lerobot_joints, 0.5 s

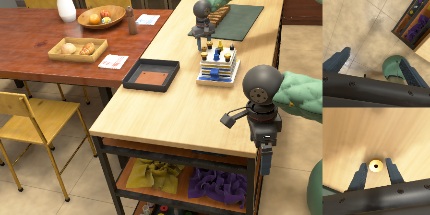R joints 118 65 -124 103 -80 80 -76, 743 -479 19, 0 0 -100, 94 34 0, 42. L joints 142 69 -126 98 108 -100 25, 692 559 262, 0 0 -100, 0 -100 0, 110. Torso joints 460. Base. Camera 859 1207 927, 8 -80 -60, -99 0 -13
{"right_j1.pos": 118.4, "right_j2.pos": 65.2, "right_j3.pos": -123.9, "right_j4.pos": 102.9, "right_j5.pos": -80.3, "right_j6.pos": 79.6, "right_j7.pos": -76.3, "right_grip.pos": 38, "left_j1.pos": 141.7, "left_j2.pos": 68.7, "left_j3.pos": -126.1, "left_j4.pos": 98.1, "left_j5.pos": 108.4, "left_j6.pos": -100.2, "left_j7.pos": 25.4, "left_grip.pos": 100, "t1.pos": 460.4, "forward.pos": 0.0, "left.pos": 0.0, "turn_left.pos": 0.0}

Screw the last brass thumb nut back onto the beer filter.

{"right_j1.pos": 118.4, "right_j2.pos": 65.2, "right_j3.pos": -123.9, "right_j4.pos": 102.9, "right_j5.pos": -80.6, "right_j6.pos": 79.6, "right_j7.pos": -76.2, "right_grip.pos": 0, "left_j1.pos": 141.7, "left_j2.pos": 68.7, "left_j3.pos": -126.1, "left_j4.pos": 98.1, "left_j5.pos": 108.4, "left_j6.pos": -100.2, "left_j7.pos": 25.3, "left_grip.pos": 100, "t1.pos": 460.4, "forward.pos": 0.0, "left.pos": 0.0, "turn_left.pos": 0.0}
